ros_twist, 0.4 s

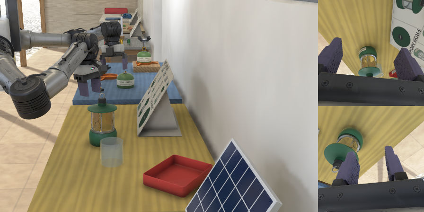R 371 -337 258, 7 1 -100, -80 -60 -6, 48. L 525 70 257, 4 -15 -99, 86 -49 11, 94. Base. Camera 231 -1813 643, 25 92 -29, 97 -26 1

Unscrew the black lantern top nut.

right_twist: {linear: {x: 0.081, y: 0.171, z: 0.003}, angular: {x: 0.01, y: 0.09, z: -0.71}}
right_gripper: {position: 0.048}
left_twist: {linear: {x: 0.000, y: 0.000, z: 0.000}, angular: {x: 0.00, y: 0.00, z: 0.00}}
left_gripper: {position: 0.094}
cmd_vel: {linear: {x: 0.000, y: 0.000}, angular: {z: 0.000}}
